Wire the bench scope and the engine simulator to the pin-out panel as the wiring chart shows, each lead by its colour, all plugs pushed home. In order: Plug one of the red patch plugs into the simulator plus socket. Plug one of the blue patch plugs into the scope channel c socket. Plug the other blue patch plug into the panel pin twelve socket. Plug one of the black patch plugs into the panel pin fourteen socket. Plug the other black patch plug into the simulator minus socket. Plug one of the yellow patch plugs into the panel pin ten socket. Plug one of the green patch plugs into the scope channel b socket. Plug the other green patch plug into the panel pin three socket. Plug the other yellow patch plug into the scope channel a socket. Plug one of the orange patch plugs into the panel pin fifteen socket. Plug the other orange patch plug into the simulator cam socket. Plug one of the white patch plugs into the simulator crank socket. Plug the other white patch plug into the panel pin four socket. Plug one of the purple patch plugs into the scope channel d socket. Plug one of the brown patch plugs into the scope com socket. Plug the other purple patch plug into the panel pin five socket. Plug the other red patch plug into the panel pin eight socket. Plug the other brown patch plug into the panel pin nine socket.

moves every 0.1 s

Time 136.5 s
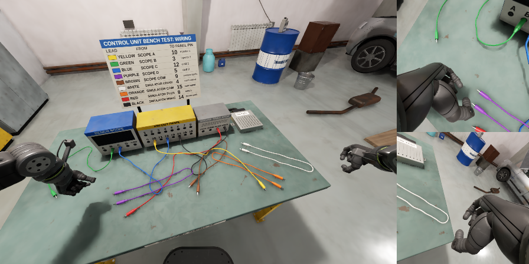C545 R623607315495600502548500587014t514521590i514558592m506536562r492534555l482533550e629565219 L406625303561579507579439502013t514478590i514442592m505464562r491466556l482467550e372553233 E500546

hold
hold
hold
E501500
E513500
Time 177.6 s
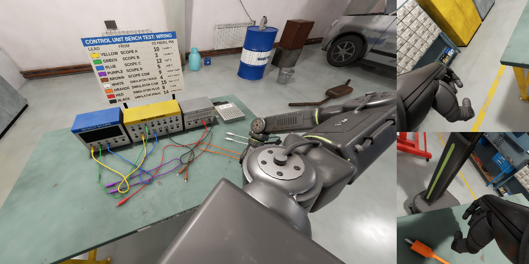C545 R558645331506600496446500416019t514518595i514562598m505536568r492534555l482533550e599552311 L361607188501600505599500484014t514479591i514442592m505463562r492466556l482467550e432553124 E450546

Rt499474509i503524507m500544537
Rt499479503i505516501m500544523
Rt498487499i504507499m502531507
Ri503503499m501516500
hold
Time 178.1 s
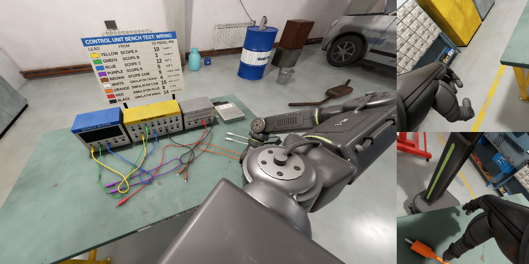C545 R558645331506600496446500416081t513491604i520588605m505586606r492534555l482533550e599552311 L361607188501600505599500484014t514479591i514442592m505463562r492466556l482467550e432553124 E450546

hold
R501498500t500502501i500494501m500498500
R502496500t500504501i500491501m500495500
R504495501t500504501i500492501
R505495502500499500500t500505501i500494500m500495500
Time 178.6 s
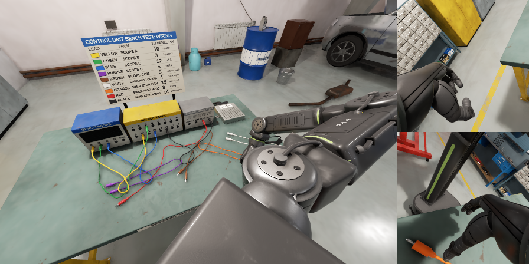C545 R559644331506600496446500416078t512493604i520580605m505585605r492534555l482533550e600551311 L361607188501600505599500484014t514479591i514442592m505463562r492466556l482467550e432553124 E450546

R507495503i500495500m500495500
R508496503i500495500m500495500e499494501
R508497504i500494500m500495500e499493501
R508497504t500502499i500495500m500495500e498494503
R508498504i500495500m500495500e499496501
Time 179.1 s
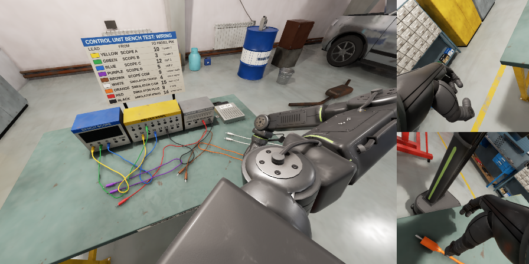C545 R562642333506600496446500416065t512497605i520572605m505578605r492534555l482533550e599549311 L361607188501600505599500484014t514479591i514442592m505463562r492466556l482467550e432553124 E450546

R508498503t500503499i500495500m500495500e499496501
R508499503500499500500t500505500i500495500m500495500e499497501
R508499504t500506500i500495500m500495500e498496503
R509500504t500506500i500495500m500495500e498496503
R509500504t500506500i500495500m500495500e498496503
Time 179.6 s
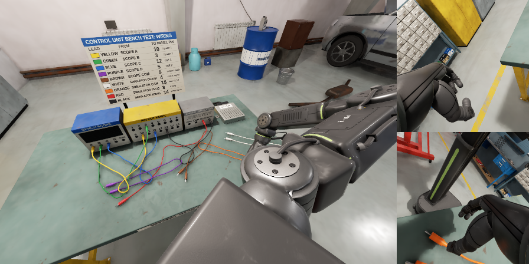C545 R566642334506600496447500415051t512504604i520565605m505570605r492534555l482533550e599548311 L361607188501600505599500484014t514479591i514442592m505463562r492466556l482467550e432553124 E450546

R509500503t500506500i500495500m500495500e498498503
R508500504t500506500i500495500m500495500
R508501504t500505500i500495500m500495500
R508502504500499500500t500505500i500495500m500495500
R508503503t500505500i500495500m500495500
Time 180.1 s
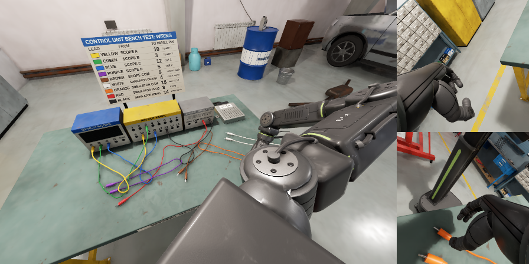C545 R570642336506600496447500415035t512512604i520557605m505562605r492534555l482533550e598547312 L361607188501600505599500484014t514479591i514442592m505463562r492466556l482467550e432553124 E450546

R508503503t500505500i500495500m500495500
R507504503t500505500i500495500m500495500
R506505503t500505500i500495500m500495500
R504506502t500505500i500495500m500495500
R502505501t500505500i500495500m500495500
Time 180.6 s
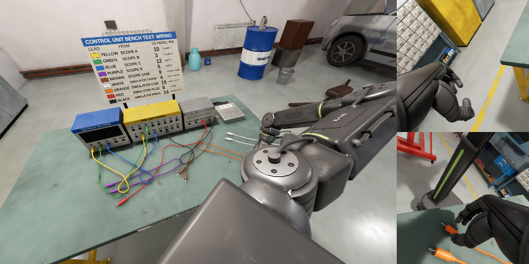C545 R572644338506600496448500415020t513520604i520549605m505555605r492534555l482533550e598548313 L361607188501600505599500484014t514479591i514442592m505463562r492466556l482467550e432553124 E450546

R501504500t500505500i500495500m500495500
R500504499t500505500i500494500m500495500
R500504499t500505500m500494500
R500505500t500505500m500494500
R500506500t500505500m500494499
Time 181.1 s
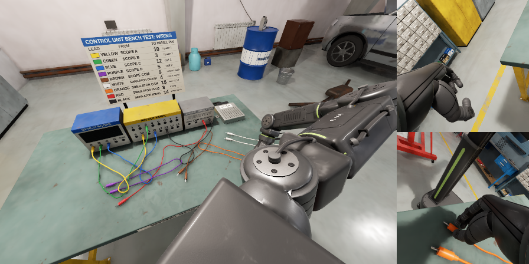C545 R573646338506600496448500415005t513527604i520543606m505546606r492534555l482533550e597549315 L361607188501600505599500484014t514479591i514442592m505463562r492466556l482467550e432553124 E450546

R500507500t500505500m500495500
R500507500t500505500m500497500
R501506500500499500500t500505500
R507505499500496500500t500505500
R514504498500493500500t500503499i500499500m500503502
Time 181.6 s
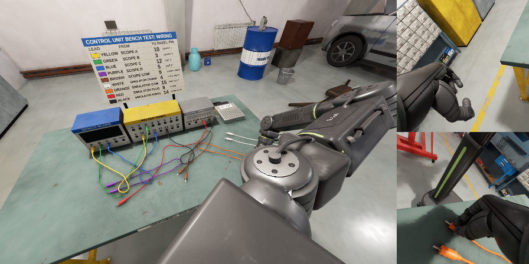C545 R573649338506600496449500414000t513532605i520542606m505538603r492534555l482533550e597550316 L361607188501600505599500484014t514479591i514442592m505463562r492466556l482467550e432553124 E450546

R523503497500490500500t500509497i499496499m500501501r500500499l500500499
R528503496500488500500i499494498m500499501r500500498l500500498
R528503496500488499500m500499500r500500497
R522503497500490499500i499497498m501500500l500500498
R514501498500494499500t500508497m500501500r500500498l500500498
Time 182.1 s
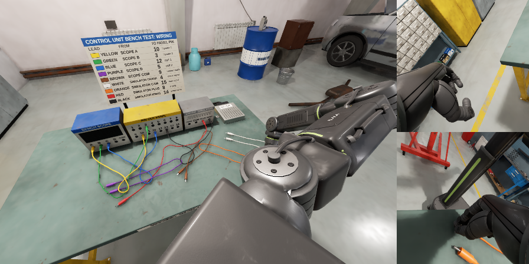C545 R583649336506600498463500407000t513534604i520540605m505539604r492534553l482533548e597550315 L361607188501600505599500484014t514479591i514442592m505463562r492466556l482467550e432553124 E450546

Rt500509497r500501498
R502494499t501511496i499497499m499498499l501501498
R500489499500499500500t501512495i498496498m500497498r500501498e501492497
R500483499t502513495m500496498r500500498l500501498e501485495
R500481500t502513495r500500498e499484498
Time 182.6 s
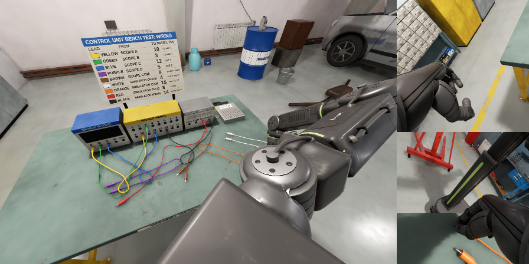C545 R585646336506600498466500406000t513536604i519541605m505539604r492535550l482534545e597547314 L361607188501600505599500484014t514479591i514442592m505463562r492466556l482467550e432553124 E450546

R500486500t500505498i499497499m500499500r500500498l500500498
Rt500502499i500498499m500501500r499501499l500501499
Ri500498499m500501500l500500501
Rr500500501
Rr500500502
hold
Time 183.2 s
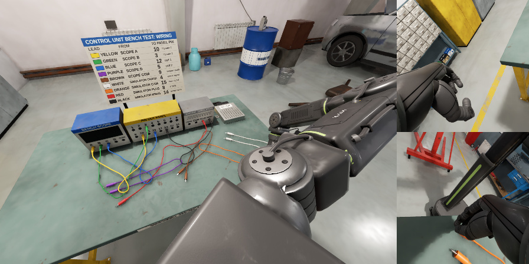C545 R585643336506600498466500406000t513535604i520542605m505541604r492535550l482534545e597544314 L361607188501600505599500484014t514479591i514442592m505463562r492466556l482467550e432553124 E450546

Rr500500501l501500501
R500500500
R499500501m500499500
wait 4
Rt500498501i501505502m500497498
Rt499485503i500519504m499492487r500499501
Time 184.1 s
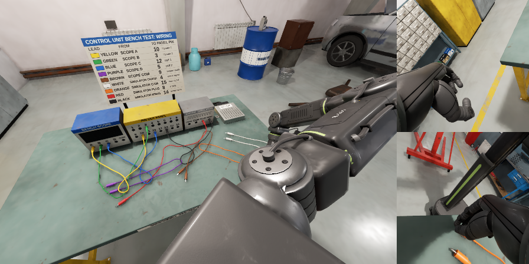C545 R584643337506600498466500406000t513534604i520543606m505540604r492535551l482534546e597544314 L361607188501600505599500484014t514479591i514442592m505463562r492466556l482467550e432553124 E450546

Rt499472503i497535502m499491472r500500502l500500501
Rt499465500i493538497m500497465r500500503
Rt500468497i495525497m501505473l500500502
Ri495516496
Rr500500501
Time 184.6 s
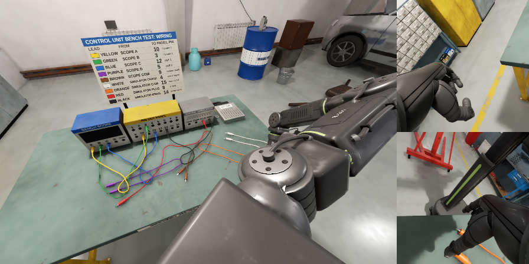C545 R584643337506600498466500406054t513494604i515585606m505536564r492535554l482534548e597544314 L361607188501600505599500484014t514479591i514442592m505463562r492466556l482467550e432553124 E450546

Rt500496499r500500501l500500501
hold
Rr500499501
Rl500499501
R497499498t500504501i499495501r500499501
R489495495500501500500t500508501i499490497l500499501
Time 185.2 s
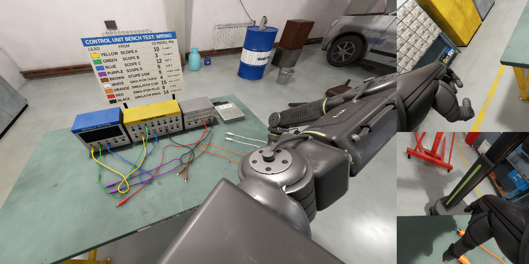C545 R584643336506600498466500406056t513492604i513584605m505537563r492534555l482533549e597544314 L361607188501600505599500484014t514479591i514442592m505463562r492466556l482467550e432553124 E450546

R478493490500502500500t500511496i500488491
R466495484500503500500t500513490i500491489
R463502482t500512487i501491489
R470510483500502500500t500510490i501490494
R482514488t501511495i501490497
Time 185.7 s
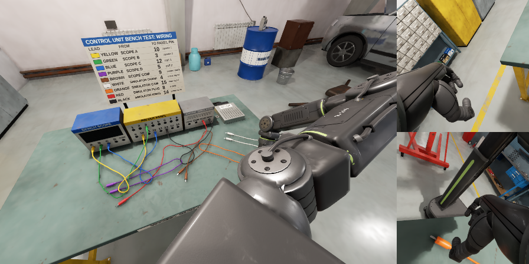C545 R571643330507600498463501407028t513511592i513565592m505537563r492534556l482533550e597543313 L361607188501600505599500484014t514479591i514442592m505463562r492466556l482467550e432553124 E450546

R491510493t501510498
R497504497500501501500t501505499i501495500
Ri500495500
hold
Rt500501500i500498500
Rt500503500
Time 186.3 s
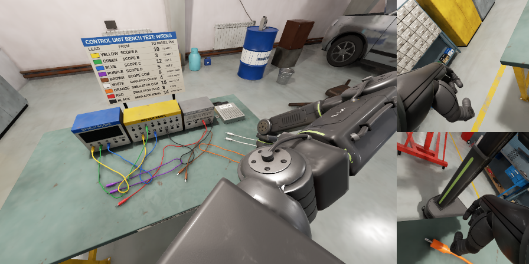C545 R569645328506600498462500407017t514518591i514558592m505537563r492534556l482533550e597544314 L361607188501600505599500484014t514479591i514442592m505463562r492466556l482467550e432553124 E450546

Ri500500501
Rt501499505i500505506m500501504
Rt500487512i500516512m499508524
Rt501479513i502526511m499530539
Rt499476508i506525505m500550535
Rt499482502i505514500m501545518
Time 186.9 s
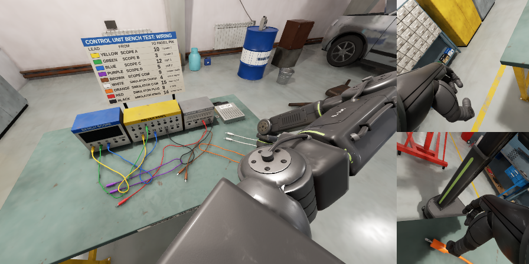C545 R570645328506600498462500407061t515500605i516584605m504563602r492534556l482533550e597544314 L361607188501600505599500484014t514479591i514442592m505463562r492466556l482467550e432553124 E450546

Rt498490499i504505499m502521503
Rt499495499m501509500
Rm500504500
Rm500504500
Rt500504501i500492501m500496499
R501498500t500509501
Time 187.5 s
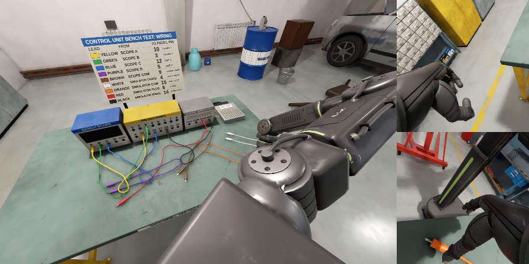C545 R570645328506600498462500407081t513490603i520587605m505588605r492534556l482533550e597544314 L361607188501600505599500484014t514479591i514442592m505463562r492466556l482467550e432553124 E450546

R501497501500499500500i500493501
R501495502t500506500i500495500m500494500
R502495503500499500500t500505500i500495500m500494500
R503495503500499500500t499506500i500496500m500494500
R503496504t500506500i500495500m500494500
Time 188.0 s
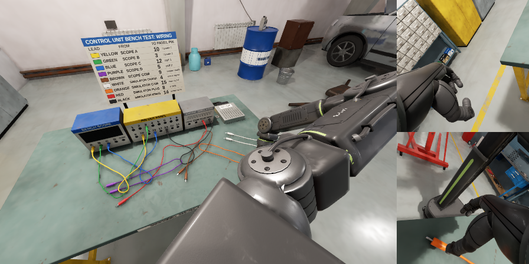C545 R570643329506600498464500407064t513502604i520576605m505579605r492534556l482533550e597543314 L361607188501600505599500484014t514479591i514442592m505463562r492466556l482467550e432553124 E450546

R503497504500498500500t500506500i500495500m500495500
R504497505t500506500m500495500
R504498505t500505500i500495500m500495500
R504498505500499500500t500505500i500495500m500495500
R504499505500498500500t500505500i500495500m500495500
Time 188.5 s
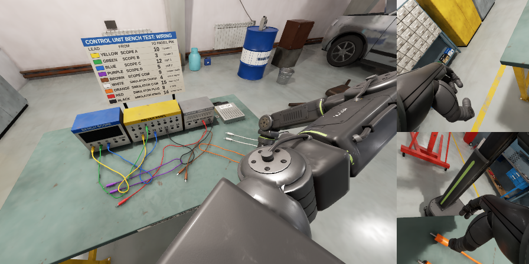C545 R572642332506600498465500406048t513510604i520569605m505571605r492534556l482533550e597543314 L361607188501600505599500484014t514479591i514442592m505463562r492466556l482467550e432553124 E450546

R504499505t500504500i500495500m500495500
R504500505t500504500i500495500m500495500
R504500505500499500500t500504500i500495500m500495500
R504500505500498500500t500504500i500495500m500496500
R504501505t500504500i500495500m500496500
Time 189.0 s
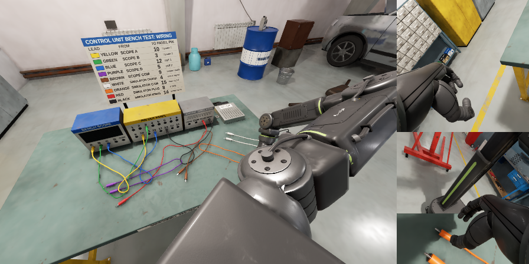C545 R574642334506600498468500405034t513516604i520561605m505564605r492534556l482533550e596544315 L361607188501600505599500484014t514479591i514442592m505463562r492466556l482467550e432553124 E450546

R503502505t500504500i500495500m500496500
R503503505500499500500t500504500i500495500m500496500
R503503504t500504500i500495500m500496500
R503504503500498500500t500504500i500495500m500496500
R503505503t500504500i500495500m500496500
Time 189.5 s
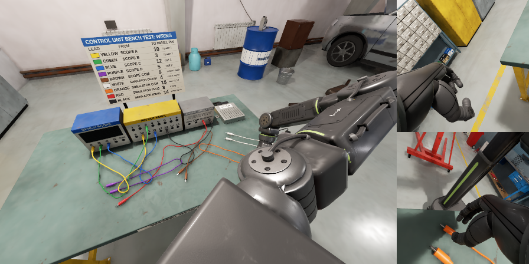C545 R575643336506600498469500405022t513521604i520554605m505558605r492534556l482533550e595545316 L361607188501600505599500484014t514479591i514442592m505463562r492466556l482467550e432553124 E450546

R502505502t500504500i500494500m500496500
R501505501500499500500t500504500i500494500m500496500
R500504500t500504500i500494500m500496500
R500503500t500504500i500494500m500496500
R501503500t500504500i500495499m500496500
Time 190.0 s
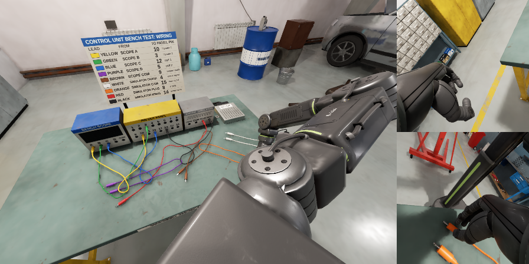C545 R575646337506600498471500404009t513527604i520545606m505552605r492534556l482533550e595546318 L361607188501600505599500484014t514479591i514442592m505463562r492466556l482467550e432553123 E450546

R501504500t500505500i500496499m500496500
R500505500t500505500m500496500
R500506500t499505500m500495500
R500507499t499505500m500495500
R500507499m500495500
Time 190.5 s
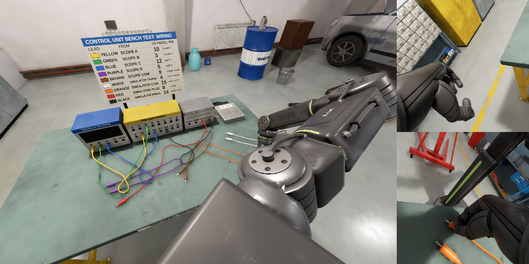C545 R575648337506600498471500404000t512534605i520542605m505544605r492534556l482533550e594547319 L361607188501600505599500484014t514479591i514442592m505463562r492466556l482467550e432553124 E450546

R502506500500499500500t501504499i499498500m501500500
R507505501500497500500t501510496i499496498m501500500r500500498l501500499
R515505502500494499500t502516493i498493497m500498499l501500498
R523504503500492499500t501514495m500499500r500500497
R527504504500491500500t501508497i499496498m500501501l500500498
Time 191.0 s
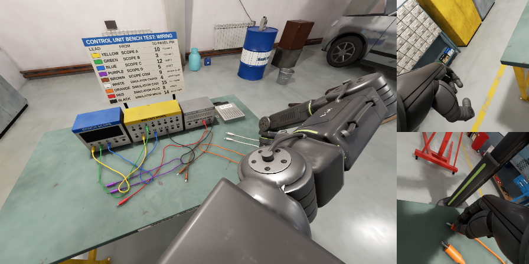C545 R579649337507600498476500403000t513536604i520542605m505540602r492534554l482533548e594548320 L362607188501600505599500484014t514479591i514442592m505463562r492466556l482467550e432553124 E450546

R530504504500490500500i498495499r500500498l500500498
R528503503500491500500r500501498
R524502502500492499500t500509497i498496499m500501502l500501499
R517500501500494499500t501510497i499495498m500498500r500501498l500501499
R509499500t501511496i499494498m499497499l500501499
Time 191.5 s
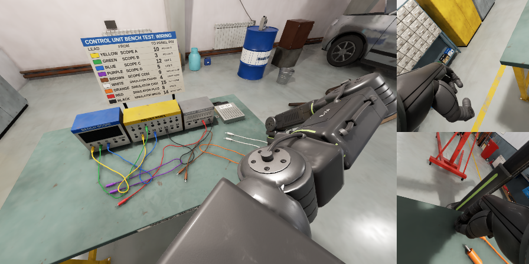C545 R590650339507600499489500401000t513536604i520542605m505542604r492534551l482534546e593548320 L361607188501600505599500484014t514479591i514442592m505463562r492466556l482467550e431553123 E450546

R503497500t501512495i498494497r500501498l500501498
R501492500t501512495m500496498
R500487500r500501498l500501498
R500482499t501503499i499498499m501500500r500501498
R500482499t500502499i500498499m499501500r499500500l501500500
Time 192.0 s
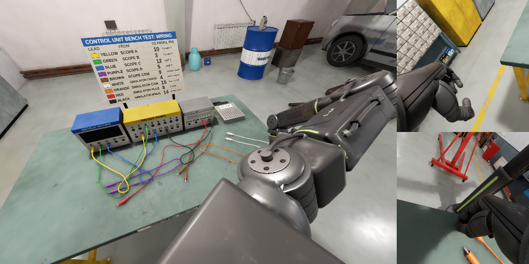C545 R591646339507600499490500401000t513537604i520542605m506542604r492536548l482535543e595546318 L361607188501600505599500484014t514479591i514442592m505463562r492466556l482467550e432553123 E450546

Rl500499501
R500495500m499500500r500499502l500499502
Ri499498500l500499502
Rr500500502
Rr500500501
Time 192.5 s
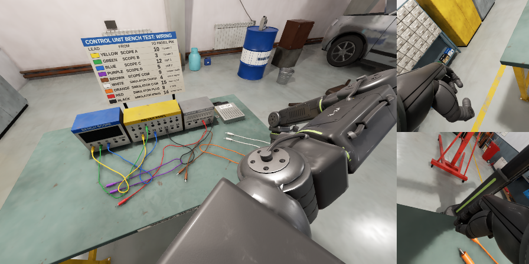C545 R591643339507600499490500400000t513537604i520543606m504543604r492535550l482534545e595544316 L361607188501600505599500484014t514479591i514442592m505463562r492466556l482467550e432553123 E450546

Ri500498499
Rt500494501i501509502m500497497
Rt500479503i500525503m499490483r500500501l501500501
Rt498462501i496540500m500491468r500499502l500500501
Rt500461498i495537497m500498465r500499504l500499503
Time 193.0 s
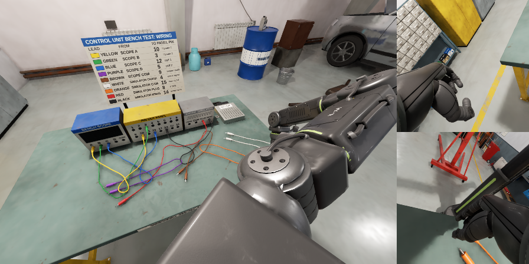C545 R591643339507600499490500401017t512518607i520562609m504533586r492535551l482534546e595544316 L361607188501600505599500484014t514479591i514442592m505463562r492466556l482467550e432553124 E450546

Rt501472497i494525496m501502478r500499504l500499504
Rt501486497i495515496r500500502l501499502
Rm501501497r500500501l500500501
hold
Rm500501498
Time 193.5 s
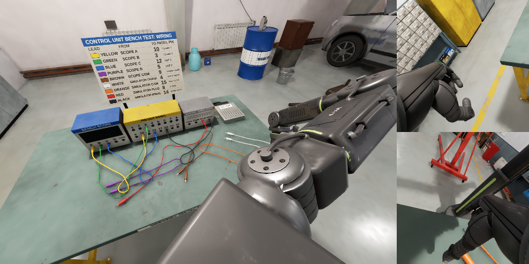C545 R591643339507600499490500401060t513490603i513588604m505536562r492534555l482533550e595544316 L361607188501600505599500484014t514479591i514442592m505463562r492466556l482467550e432553124 E450546

Rm500501499
hold
R499499499t500507501i500497501
R492496494t500510498i500492500e498491500
R483493487501501500500t500513493i500488494e498485498
R472494478500502500500t500513487i500488489e498485498
R466499472500502500500t500511488i500489487
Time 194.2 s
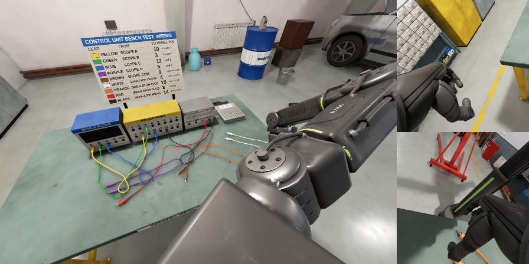C545 R586641335507600500489500401038t513505598i513574599m505537562r492534555l482533550e595540316 L361607188501600505599500484014t514479591i514442592m505463562r492466556l482467550e432553123 E450546

R471508474500502501500t501511493i501490492
R481514481500502501500t501510498i501490497
R491512490t500505499i501490499
Rt500503500i501495500
Ri501496500
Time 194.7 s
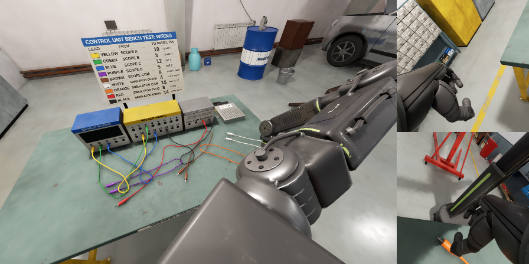C545 R578645327507600499487500401019t514517591i514560592m505537562r492534555l482533550e594540317 L361607188501600505599500484014t514479591i514442592m505463562r492466556l482467550e432553123 E450546

R500500499i500498500
Rt500502500
Rt501503500
R500500501500501500500t500503499i500496499
R498503510500503500500t500503500i500499500
R497508519500506500500t500508497i501492497m500500499r500500499
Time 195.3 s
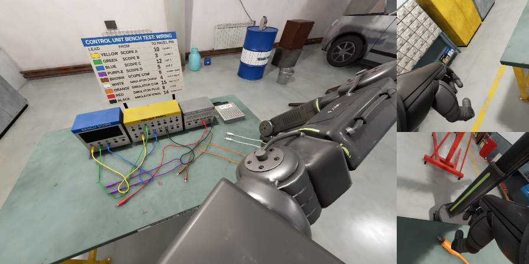C545 R577645328507600499485500401013t514521590i514556591m505537562r492534555l482533550e594541317 L361607188501600505599500484014t514479591i514442592m505463562r492466556l482467550e432553124 E450546

R496513524500507500500t500501500i500501500m500500501r500500501
R497516521500506500500t501503499i501496499m500500499r499500500
R498517513500504500500t500498501i499504501m500500501r500500501
R499515506i499502501
R500513501t500498501i499503501
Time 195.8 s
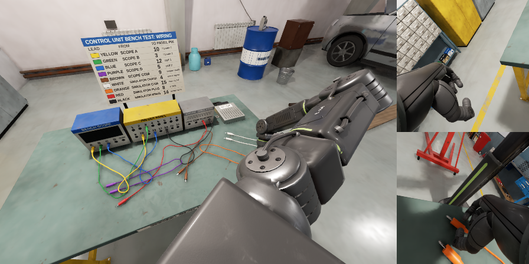C545 R576652336507600498478499403010t514524590i515555591m505537562r492534556l482533550e591548323 L361607188501600505599500484014t514479591i514442592m505463562r492466556l482467550e432553123 E450546

R500510499
R500506499
hold
hold
R501500500t500503500i500498500
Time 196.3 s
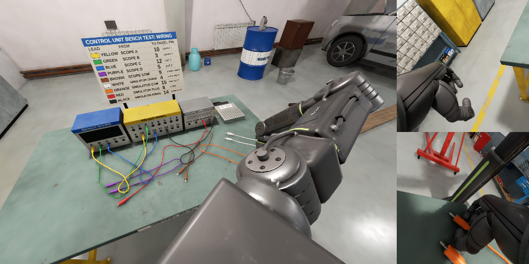C545 R576655336507600498478500403011t514523590i514556591m505537563r492534556l482533550e590549325 L361607188501600505599500484014t514479591i514442592m505463562r492466556l482467550e432553124 E450546

R500499500t500505500i500496500
hold
Ri500496500
Ri500496500
Rt500501500i500496500
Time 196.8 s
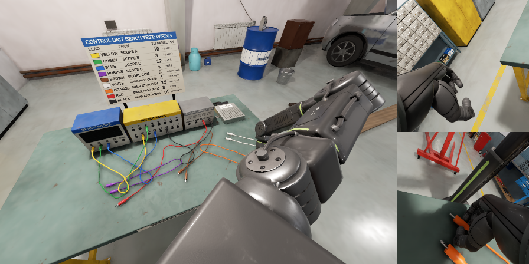C545 R576654336507600498478500403004t514528590i515551591m505537563r492534556l482533550e590549324 L361607188501600505599500484014t514479591i514442592m505463562r492466556l482467550e432553124 E450546

R501498500t500501500i500495500
R501496500t501501498i501497498m500500499
R500493500t501511494i502489493m500500498r500500498l501500499
R500490499t503519488i504483487m500500497l501500498
R500484499t503521487i504482487m500500497r500500497
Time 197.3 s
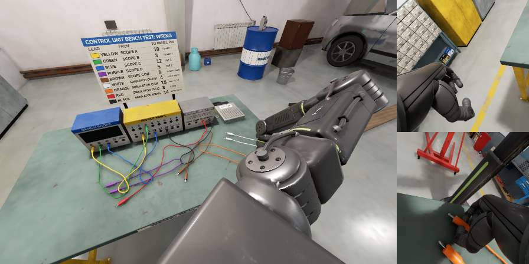C545 R576652336507600498478500403000t515529589i516548590m505537561r492534554l482533549e591548323 L361607188501600505599500484014t514479591i514442592m505463562r492466556l482467550e432553123 E450546

R500478499500501500500t503521487i504481487m500500497l501500498
R496475500500508499500t503520489m500500497r500500498l501500498
R491474501500517498500t503520488r500500498
R480475504501529495500i504480485m500500497r500500498l500500498
R470476508501539492500
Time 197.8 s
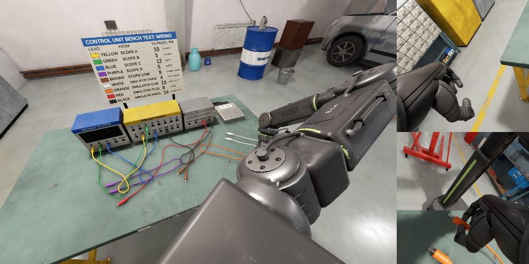C545 R573642336509600498460502408000t515530589i516548591m505537556r492533551l483533546e594542318 L361607188501600505599500484014t514479591i514442592m505463562r492466556l482467550e432553124 E450546

R462479510503545489500m500500498r500500498l500500498
R457482511504546487500m500500498r500500498
R455486512505546486500
R454489512506547486500
R454492513507547485500m500501499r500501499l500501499
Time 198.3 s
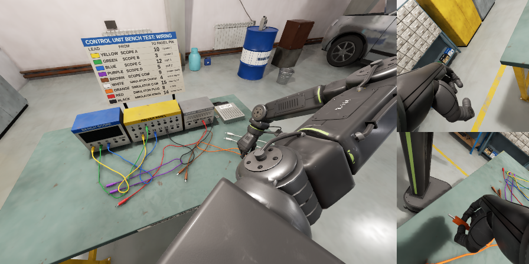C545 R555634341527596492413520455000t515530589i516548591m505537554r492533549l483533544e594536316 L361607188501600505599500484014t514479591i514442592m505463562r492466556l482467550e432553124 E450546

R453493513507547485500
R453494514507546486500
R452496513507546487500
R452497513507546488500r499501499l500501500e480502524
R453498514507546488500e484516524
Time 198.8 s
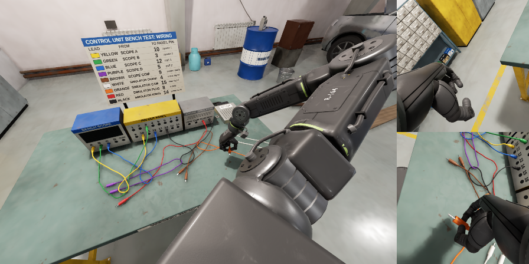C545 R535632346539590478413543523000t515530589i516548591m505538553r492534548l482534543e585532324 L361607188501600505599500484014t514479591i514442592m505463562r492466556l482467550e432553124 E450546

R454499515507546489500
R455500516507547490500
R455500516506547492500
R457501515506546493500
R464501512504539495500
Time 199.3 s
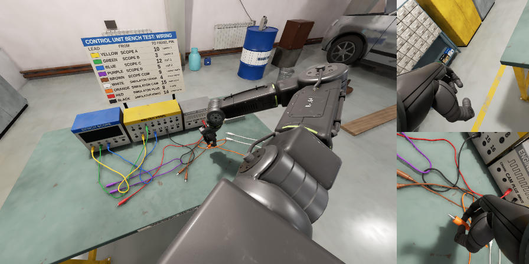C545 R515631352530587460457550575000t514530589i516548591m505538553r491535548l482535543e579549335 L361607188501600505599500484014t514479591i514442592m505463562r492466556l482467550e432553123 E450546

R472502509503531497500
R478502507502525498500
R481502506502522499500e484524509
R481502506502522499500e482512511
R481502506502521500500e480503512
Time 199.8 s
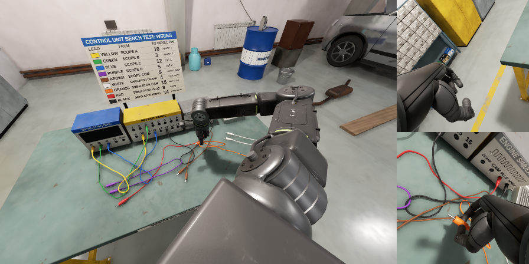C545 R503632356514587453494548587000t514530589i516548591m505538553r491535548l482535543e571564340 L361607188501600505599500484014t514479591i514442592m505463562r492466556l482467550e432553123 E450546

R481501507502521500500e481497512
R482501507502521501500e481495511
R480502508502525501500e479496511
R473504510501533503500e473500512
R467507512501541504500e468501513
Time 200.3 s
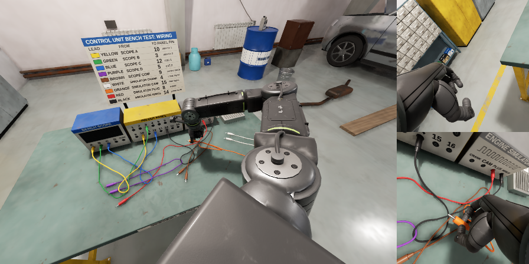C545 R493634359494588453527547584000t514530589i516548591m505538553r491535548l482535543e561563345 L362607188501600505599500484014t514479591i514442592m505463562r492466556l482467550e432553123 E450546

R463510514501546506500e464499513
R463513514502547508500e466497511
R464516515502548510500e467499509
R470519514501545510500e473504506
R479520512501539510500e482508503
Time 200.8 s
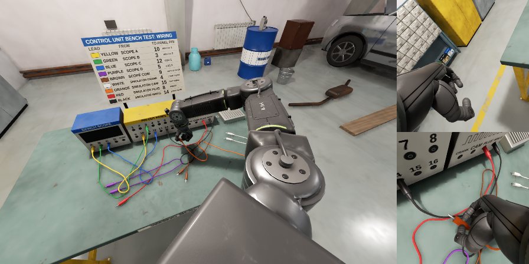C545 R476640366456585472570552548000t514530589i516548591m505538553r491535548l482535543e547563349 L362607188501600505599500484014t514479591i514442592m505463562r492466556l482467550e432553123 E450546

R487518511501530508500
R493512512501517505500
R495506511
hold
hold
